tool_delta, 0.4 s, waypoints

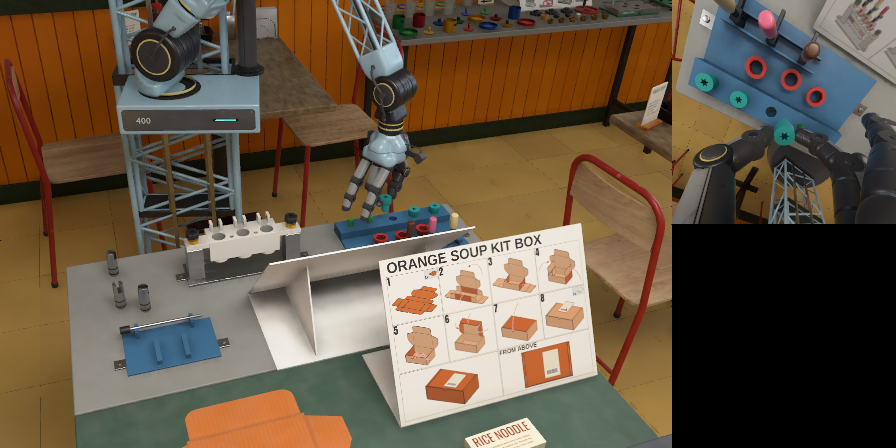R 151 884 1477, 1 100 0, -70 1 -71, 24, tips 0 -25 176, 30 106 170, 0 23 178, -30 107 170. Base. Camera 1786, 2 55 83, 100 -3 0

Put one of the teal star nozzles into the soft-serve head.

R478577439500499511485t500506499i500493504m500490497r500493503 B500500500
